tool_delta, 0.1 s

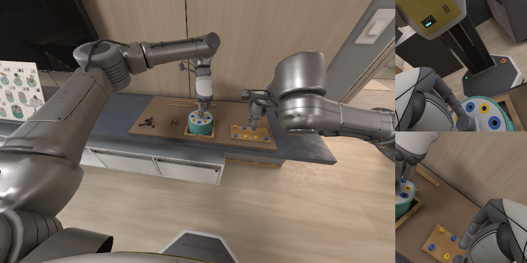R 189 313 356, -1 100 0, 15 0 99, 3, tips 17 37 122, 18 65 124, 7 47 80, -11 43 71. L 14 363 483, 0 100 2, -12 -2 99, 14, tips 15 -29 134, 17 -70 134, 7 -48 67, -11 -47 60. Base. Head 9 45. Camera 481, 0 71 70, 100 0 0

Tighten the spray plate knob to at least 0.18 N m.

R501500500500500500499i500499500m500500500r500500500 L502500500500501443502t500502500i500499500m500500500r500501500 B500500500
